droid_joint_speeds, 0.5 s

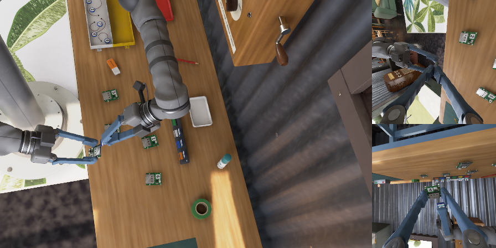R joints 37 44 -70 117 12 -40 56, 542 -28 104, 70 59 -41, -68 72 -12, 38. L joints 69 20 -69 60 145 -108 25, 564 23 151, -39 -58 -72, 57 46 -68, 1. Camera 842 -194 1165, -13 37 -92, 77 63 14

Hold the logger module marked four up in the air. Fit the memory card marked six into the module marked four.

[-0.02, 0.03, 0.00, 0.00, -0.08, 0.14, -0.06, 0.77, -0.01, 0.00, 0.00, 0.00, 0.00, 0.01, 0.00, 1.00]
